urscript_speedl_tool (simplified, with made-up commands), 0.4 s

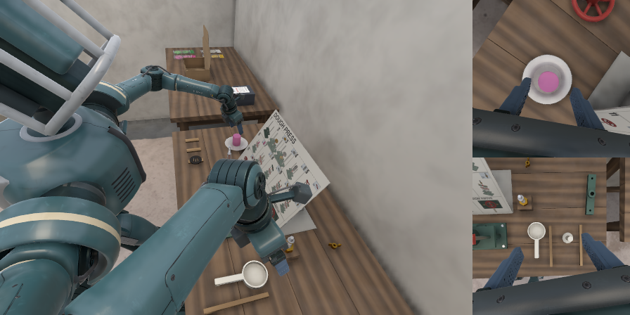R 85 424 216, 35 94 6, 42 -9 -90, 92. L 35 638 921, 27 94 20, 60 0 -80, 62. Base. Camera 749, 4 67 74, 100 -5 0

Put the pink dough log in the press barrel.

right: speedl(in_tool([0.000, 0.000, 0.000, 0.00, 0.00, 0.00]), a=5)
right: rq_move(43)
left: speedl(in_tool([-0.007, -0.004, 0.033, 0.00, 0.00, 0.00]), a=5)
left: rq_move(111)
set_base([0.000, 0.000, 0.000])
